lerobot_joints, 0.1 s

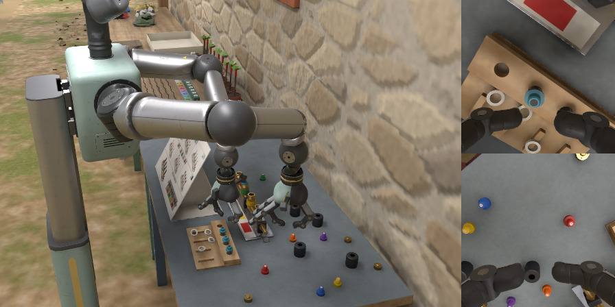R joints 118 61 -132 109 -70 7 -11, 473 -385 196, -1 0 -100, -82 57 0, 21, tips 0 -20 129, 23 103 129, 0 19 130, -23 103 129. L joints 89 -16 -115 87 -67 0 -53, 374 -135 85, 0 3 -100, 41 -91 -3, 25, tips 0 22 129, 23 -98 134, 0 -20 131, -23 -98 134. Torso joints 859. Base. Camera -68 -1409 1006, 30 84 -45, 94 -34 0
{"right_j1.pos": 118.1, "right_j2.pos": 60.8, "right_j3.pos": -132.5, "right_j4.pos": 109.1, "right_j5.pos": -69.6, "right_j6.pos": 6.8, "right_j7.pos": -10.9, "right_grip.pos": 17, "right_thumb_x.pos": 0.0, "right_thumb_y.pos": -20.1, "right_thumb_z.pos": 129.1, "right_index_x.pos": 23.0, "right_index_y.pos": 102.7, "right_index_z.pos": 129.0, "right_middle_x.pos": 0.0, "right_middle_y.pos": 18.7, "right_middle_z.pos": 130.3, "right_ring_x.pos": -23.0, "right_ring_y.pos": 102.7, "right_ring_z.pos": 129.0, "left_j1.pos": 88.9, "left_j2.pos": -15.8, "left_j3.pos": -114.9, "left_j4.pos": 87.0, "left_j5.pos": -67.2, "left_j6.pos": 0.3, "left_j7.pos": -52.5, "left_grip.pos": 20, "left_thumb_x.pos": 0.0, "left_thumb_y.pos": 22.2, "left_thumb_z.pos": 128.7, "left_index_x.pos": 23.0, "left_index_y.pos": -97.6, "left_index_z.pos": 133.5, "left_middle_x.pos": 0.0, "left_middle_y.pos": -20.5, "left_middle_z.pos": 130.5, "left_ring_x.pos": -23.0, "left_ring_y.pos": -97.6, "left_ring_z.pos": 133.5, "t1.pos": 858.9, "forward.pos": 0.0, "left.pos": 0.0, "turn_left.pos": 0.0}

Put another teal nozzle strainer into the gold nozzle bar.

{"right_j1.pos": 118.0, "right_j2.pos": 60.7, "right_j3.pos": -132.5, "right_j4.pos": 109.1, "right_j5.pos": -69.5, "right_j6.pos": 6.8, "right_j7.pos": -10.8, "right_grip.pos": 17, "right_thumb_x.pos": 0.0, "right_thumb_y.pos": -20.1, "right_thumb_z.pos": 128.4, "right_index_x.pos": 23.0, "right_index_y.pos": 102.6, "right_index_z.pos": 129.1, "right_middle_x.pos": 0.0, "right_middle_y.pos": 18.8, "right_middle_z.pos": 130.2, "right_ring_x.pos": -23.0, "right_ring_y.pos": 102.7, "right_ring_z.pos": 129.1, "left_j1.pos": 86.7, "left_j2.pos": -16.8, "left_j3.pos": -116.5, "left_j4.pos": 85.5, "left_j5.pos": -65.9, "left_j6.pos": -1.1, "left_j7.pos": -52.7, "left_grip.pos": 20, "left_thumb_x.pos": 0.0, "left_thumb_y.pos": 22.4, "left_thumb_z.pos": 128.3, "left_index_x.pos": 23.0, "left_index_y.pos": -102.2, "left_index_z.pos": 128.8, "left_middle_x.pos": 0.0, "left_middle_y.pos": -20.8, "left_middle_z.pos": 130.1, "left_ring_x.pos": -23.0, "left_ring_y.pos": -102.2, "left_ring_z.pos": 128.8, "t1.pos": 859.0, "forward.pos": 0.0, "left.pos": 0.0, "turn_left.pos": 0.0}
